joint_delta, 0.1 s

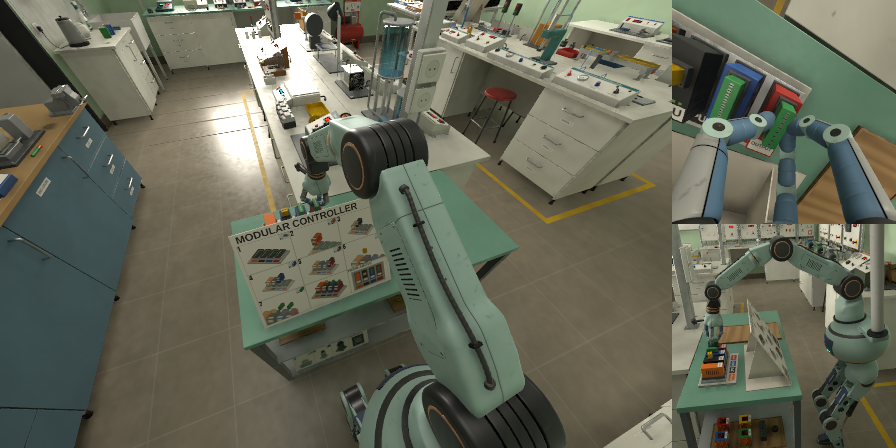R joints -3 46 70 -1 48 95, 645 36 109, 15 1 -99, -3 -100 -1, 8, tips 0 -18 145, 5 7 143, -5 7 143. Torso joints 282. Base. Camera 44 184 728, 60 -22 -77, -35 -94 0

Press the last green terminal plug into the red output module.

R500502499499499500527t500533478i469477465m531477465
